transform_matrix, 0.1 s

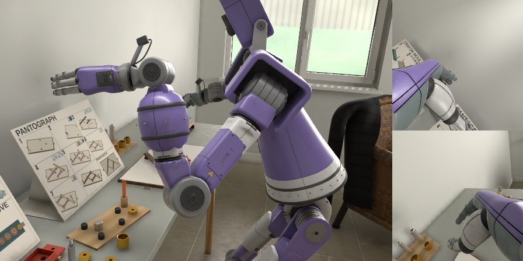R 395 -483 1001, 79 21 -58, 25 -97 0, 19, tips 15 23 124, 15 71 126, 7 44 74, -10 40 66. L 516 243 1248, 70 -66 -28, -69 -72 -2, 96, tips 15 12 123, 21 -106 124, 4 -106 125, -13 -107 122. Base. Camera 127 1129 1422, 10 -95 -30, -99 -11 4
right matrix: 0.559 0.251 0.790 0.395 0.142 -0.968 0.207 -0.483 0.817 -0.004 -0.577 1.001; gripper: 0.019; thumb: 0.015 0.023 0.124; index: 0.015 0.071 0.126; middle: 0.007 0.044 0.074; ring: -0.010 0.040 0.066
left matrix: 0.189 -0.693 0.696 0.516 -0.205 -0.721 -0.662 0.243 0.960 -0.018 -0.278 1.248; gripper: 0.096; thumb: 0.015 0.012 0.123; index: 0.021 -0.106 0.124; middle: 0.004 -0.106 0.125; ring: -0.013 -0.107 0.122
base: 0.000 0.000 0.000

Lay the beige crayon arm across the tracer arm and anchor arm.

right matrix: 0.559 0.250 0.790 0.395 0.141 -0.968 0.206 -0.483 0.817 -0.004 -0.577 1.001; index: 0.015 0.071 0.125; middle: 0.007 0.043 0.073
base: -0.001 -0.035 -0.057
